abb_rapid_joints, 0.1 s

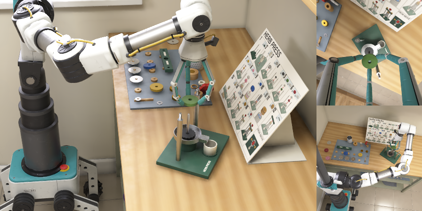R joints 112 71 -83 69 -94 113 -92, 535 -539 196, 0 0 -100, 0 -100 0, 46, tips 0 -28 199, 26 15 199, -26 15 199. Torso joints 273. Base. Camera 272 -1814 1025, 11 83 -55, 99 -12 2
MoveAbsJ [111.8,70.6,-82.8,68.8,-93.5,112.6,-92.1], vmax, fine, tool0;
g_MoveTo 46.5;
Set_thumb [0.0,-28.4,199.2];
Set_index [26.5,15.3,199.4];
Set_middle [-25.7,15.4,199.1];
Set_torso [272.6];
Set_base [0.0,0.0,0.0];

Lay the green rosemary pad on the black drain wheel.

MoveAbsJ [111.5,70.8,-82.8,69.3,-93.4,112.2,-91.8], vmax, fine, tool0;
g_MoveTo 31.7;
Set_thumb [0.0,-21.3,197.7];
Set_index [16.2,9.9,196.8];
Set_middle [-15.6,10.4,196.5];
Set_base [0.0,0.1,0.0];
